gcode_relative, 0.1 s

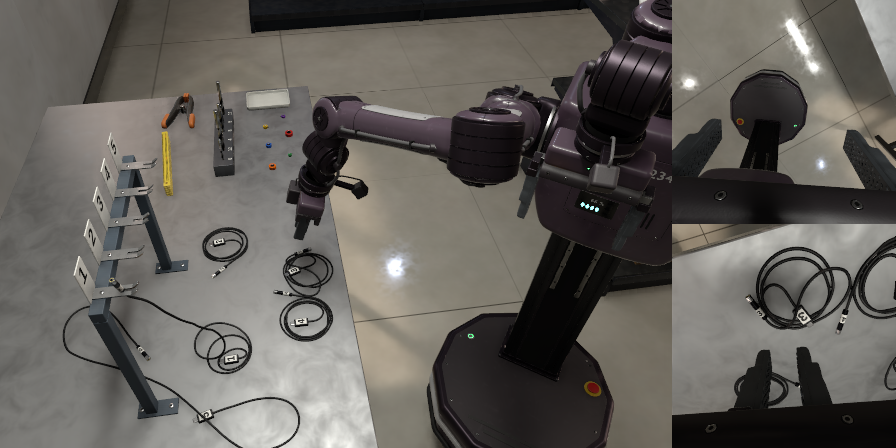R 313 -541 115, 13 -24 -96, 88 47 0, 22. L 369 -72 411, 0 0 -100, 0 -100 0, 110. Camera 940 -99 909, -61 -35 -72, -49 87 -1

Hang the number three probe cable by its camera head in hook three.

T1 G91 G1 X-9.4 Y1.2 Z-6.7 A-1.6 B-1.1 C3.6 S22.1
